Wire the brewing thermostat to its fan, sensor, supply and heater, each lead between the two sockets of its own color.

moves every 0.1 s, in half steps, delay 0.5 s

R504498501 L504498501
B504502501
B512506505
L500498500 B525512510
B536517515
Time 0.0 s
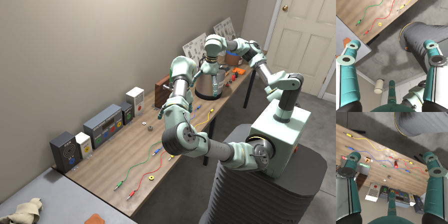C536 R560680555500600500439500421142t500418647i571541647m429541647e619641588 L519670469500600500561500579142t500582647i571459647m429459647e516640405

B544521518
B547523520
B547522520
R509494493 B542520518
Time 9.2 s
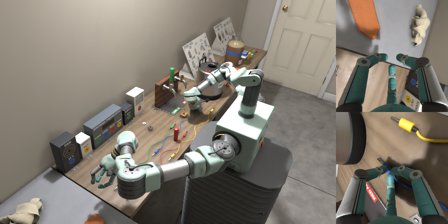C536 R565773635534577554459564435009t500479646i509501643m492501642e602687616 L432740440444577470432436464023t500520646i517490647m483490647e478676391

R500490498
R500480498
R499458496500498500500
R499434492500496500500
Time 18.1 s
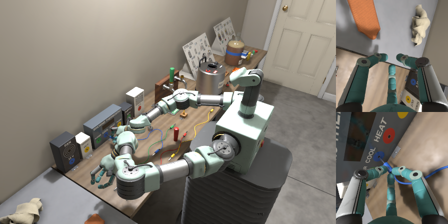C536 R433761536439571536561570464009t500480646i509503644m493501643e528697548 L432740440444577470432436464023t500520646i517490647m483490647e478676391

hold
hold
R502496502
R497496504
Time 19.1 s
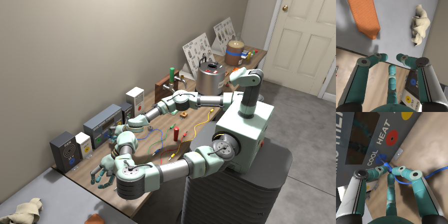C536 R431761537439571536561571464009t500480646i509503644m493501643e528698546 L432740440444577470432436464023t500520646i517490647m483490647e478676391

R481492517i488497494m512496493
R480492521i488495493m513494492
R478492525i487493493m512493492
R475494526
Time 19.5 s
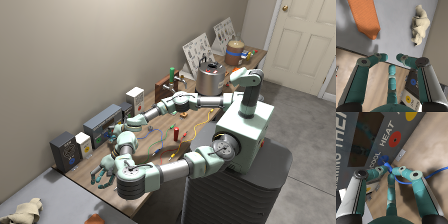C536 R429761538440571536561570464009t500480646i509504645m493502643e527699544 L432740440444577470432436464023t500520646i517490647m483490647e478676391

R481494519
R485492518
R491496515
R500498510
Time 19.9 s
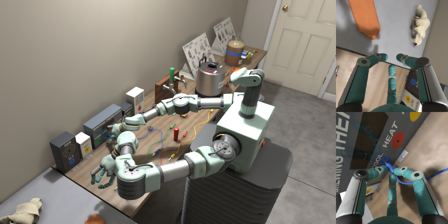C536 R427760539440572535562570464012t500480646i510508645m493506643e527700540 L432740440444577470432436464023t500520646i517490647m483490647e478676392

R507502507 L498500502
R511502504
R510500504
R508498503i487494494m513494492
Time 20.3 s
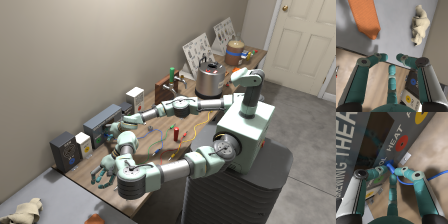C536 R425760540440572535562569463014t500480646i511510645m493508643e526702535 L432740440444577470432436464023t500520646i517490647m483490647e478676392

Ri488496494
hold
hold
hold
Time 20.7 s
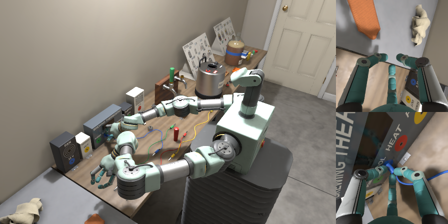C536 R425761540440572536562570464012t500480646i510507645m492505643e527701538 L431741440444577470432436464023t500520646i517490647m483490647e478676392

Ri510506502m489508504
R506492503i511507502m487509504
R510488500i513507503m486510505 L506498503
R519480495i505503501m494504502 L507498507
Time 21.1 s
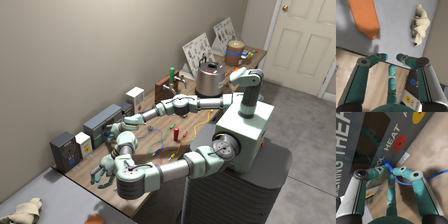C536 R426761540440571536561570464011t500480646i509505645m492503643e527701540 L431740440444577470432436464023t500520646i517490647m483490647e478676391

R536464494500504500500i500499500m501500500 L515500517500498502500
R556448495500510500500i497498500m503498499 L522500526500496502500
R581436502498522498500m503498499 L530504538500492502500
R602432511497536495500 L533504544500488500500
R618436524495548495500e513406543 L533506544500484500500e473492564
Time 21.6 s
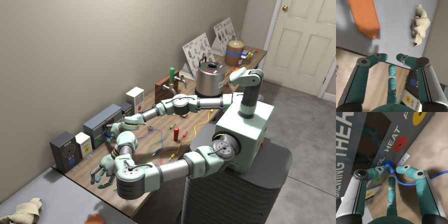C536 R426761540439571536561570464026t500480646i518511646m481511647e527700541 L431741440444577470432436464023t500520646i517490647m483490647e478676391

R627444538495556493500e513408533 L529506542502480500500e475486567
R633456551495560493500e516416535 L527508533500478500500e479486565
R636466561495562493500 L525508531500478500500e481490564
R637476566495564495500 L525508531500478500500
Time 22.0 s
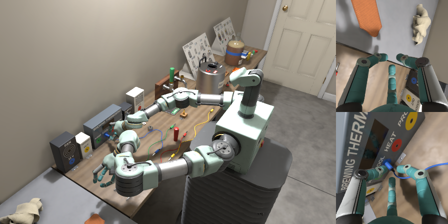C536 R432754539441571539560571462025t500480646i518510647m482511647e528693548 L434741443444577469433436463023t500520646i517490647m483490647e476676395

R639482568495564495500 L527510535500478500500
R639488568493566495500 L530512540500478500500e484496572
R639496568492568497500 L533516546500476500500
R637506566492570497500 L538520551500476502500
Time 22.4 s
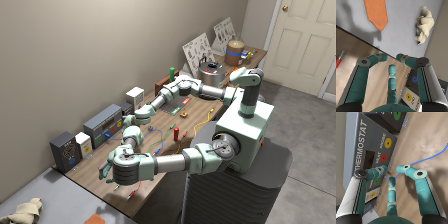C536 R451746544454573550549568445024t500480646i517510647m482510647e530678556 L439743450447577464437436457023t500520646i517490647m483490647e472674405

R633516563492572497500 L541526556500476502500e487512591
R626526560490574498500 L541530558500476500500e489518589
R619536555490574498500 L541536558500474500500e493522592
R605548548492574501500 L537542555500474500500e494536582
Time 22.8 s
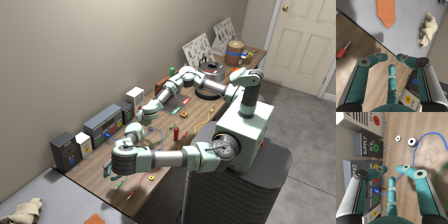C536 R472743554475576560529565430024t500480646i517510647m483510647e534670564 L442745454452577458442436450023t500520646i517490647m483490647e470673414

R590558542492572501500 L536550551502474500500
R572568532494562501500 L529554542502478500500
R555570525494552501500 L523556532500482500500e501546555
R539562519496534499500 L517548519500488500500e502534539
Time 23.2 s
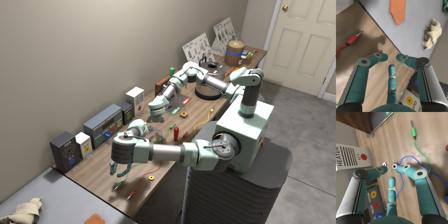C536 R493745564498579561501561421024t500480646i517510647m483510647e540669574 L448749462457576452450435443023t500520646i517490647m483490647e468674428

R526546513498522500500 L510536510e503520533
R515528507 L505520505e501514516
Le501510508
hold
